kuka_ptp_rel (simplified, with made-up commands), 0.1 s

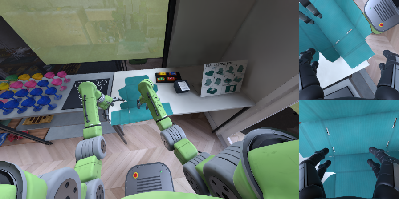R joints -20 6 49 57 42 -128 -25, 569 -37 840, 17 0 -99, 0 100 0, 100, tips 18 -58 146, 18 58 147, -18 58 147, -18 -58 146. L joints 10 -4 65 51 81 -148 21, 532 195 871, 3 -33 -94, -80 56 -22, 126, tips 19 88 138, 18 -88 138, -18 -88 138, -18 88 138. Torso joints 659. Base. Head -7 52. Camera 110 -8 1499, 61 -7 -79, -12 -99 0

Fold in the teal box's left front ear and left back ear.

R: PTP_REL {A1 -0.05, A2 0.16, A3 -1.93, A4 -0.12, A5 -1.71, A6 2.92, A7 -1.56}
R: GRIP(99.7)
L: PTP_REL {A1 2.12, A2 0.05, A3 -0.48, A4 -2.11, A5 0.98, A6 2.34, A7 2.75}
